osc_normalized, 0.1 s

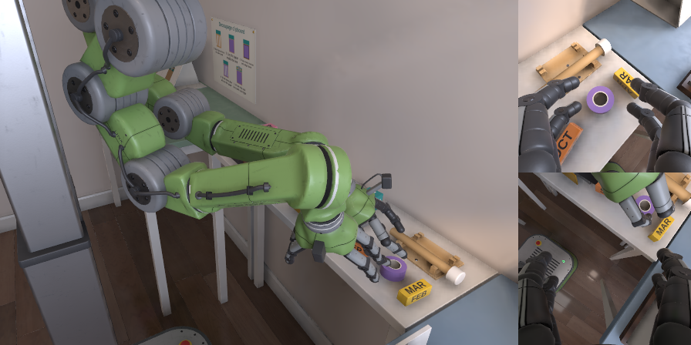R 300 -375 128, 41 22 -89, 61 -79 8, 126, tips 18 -74 147, 18 74 147, -18 74 147, -18 -74 147. L 468 -367 84, 51 -51 -69, -71 -71 0, 63, tips 18 40 146, 18 -39 146, -18 -39 146, -18 39 146. Base. Camera -68 -750 586, 44 75 -49, 87 -50 1

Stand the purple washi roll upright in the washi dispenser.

[0.000, 0.000, 0.000, 0.000, 0.000, 0.000, -1.00, 0.000, 0.000, 0.000, 0.000, 0.000, 0.000, 0.000, 0.000, 0.000, 0.000, 0.000, 0.000, 0.035, -0.011, -0.075, 0.000, 0.000, 0.000, 0.00, 0.000, 0.000, 0.000, 0.000, 0.000, 0.000, 0.000, 0.000, 0.000, 0.000, 0.000, 0.000, 0.000, 0.000, 0.000]
